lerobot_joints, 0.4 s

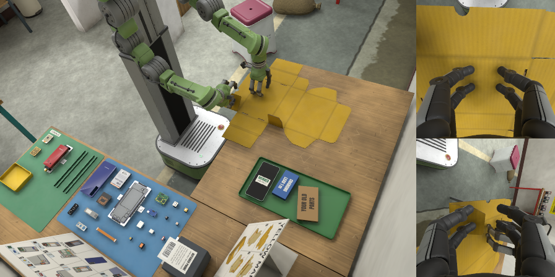R joints 9 -15 49 65 104 -142 -41, 428 -77 66, -13 73 -67, -12 66 74, 40, tips 18 -28 146, 18 28 146, -18 28 146, -18 -27 146. L joints -20 -4 74 17 33 -105 -37, 518 38 18, 1 -1 -100, 0 100 -1, 40, tips 18 28 146, 18 -28 147, -18 -28 146, -18 28 147. Torso joints 772. Base. Camera 1039 -877 1128, -43 41 -80, 83 53 -17
{"right_j1.pos": 9.4, "right_j2.pos": -15.5, "right_j3.pos": 48.7, "right_j4.pos": 65.4, "right_j5.pos": 103.7, "right_j6.pos": -142.2, "right_j7.pos": -41.1, "right_grip.pos": 32, "right_thumb_x.pos": 18.4, "right_thumb_y.pos": -28.2, "right_thumb_z.pos": 146.3, "right_index_x.pos": 18.4, "right_index_y.pos": 27.9, "right_index_z.pos": 146.4, "right_middle_x.pos": -18.4, "right_middle_y.pos": 28.1, "right_middle_z.pos": 146.4, "right_ring_x.pos": -18.4, "right_ring_y.pos": -27.0, "right_ring_z.pos": 146.1, "left_j1.pos": -20.0, "left_j2.pos": -4.2, "left_j3.pos": 74.5, "left_j4.pos": 17.5, "left_j5.pos": 33.2, "left_j6.pos": -105.1, "left_j7.pos": -37.1, "left_grip.pos": 31, "left_thumb_x.pos": 18.4, "left_thumb_y.pos": 27.8, "left_thumb_z.pos": 146.2, "left_index_x.pos": 18.4, "left_index_y.pos": -27.8, "left_index_z.pos": 146.7, "left_middle_x.pos": -18.4, "left_middle_y.pos": -28.0, "left_middle_z.pos": 146.4, "left_ring_x.pos": -18.4, "left_ring_y.pos": 28.0, "left_ring_z.pos": 146.7, "t1.pos": 772.0, "forward.pos": 0.0, "left.pos": 0.0, "turn_left.pos": 0.0}

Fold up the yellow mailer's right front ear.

{"right_j1.pos": 7.0, "right_j2.pos": -13.1, "right_j3.pos": 42.4, "right_j4.pos": 65.9, "right_j5.pos": 97.5, "right_j6.pos": -134.3, "right_j7.pos": -47.9, "right_grip.pos": 32, "right_thumb_x.pos": 18.4, "right_thumb_y.pos": -27.4, "right_thumb_z.pos": 145.6, "right_index_x.pos": 18.4, "right_index_y.pos": 28.0, "right_index_z.pos": 146.4, "right_middle_x.pos": -18.4, "right_middle_y.pos": 28.3, "right_middle_z.pos": 146.4, "right_ring_x.pos": -18.4, "right_ring_y.pos": -25.3, "right_ring_z.pos": 146.1, "left_j1.pos": -20.2, "left_j2.pos": -3.9, "left_j3.pos": 73.7, "left_j4.pos": 17.2, "left_j5.pos": 32.8, "left_j6.pos": -104.7, "left_j7.pos": -37.0, "left_grip.pos": 37, "left_thumb_x.pos": 18.5, "left_thumb_y.pos": 27.9, "left_thumb_z.pos": 146.2, "left_index_x.pos": 18.4, "left_index_y.pos": -34.6, "left_index_z.pos": 148.4, "left_middle_x.pos": -18.4, "left_middle_y.pos": -28.1, "left_middle_z.pos": 145.8, "left_ring_x.pos": -18.4, "left_ring_y.pos": 28.8, "left_ring_z.pos": 147.3, "t1.pos": 771.7, "forward.pos": 0.0, "left.pos": 0.0, "turn_left.pos": 0.0}
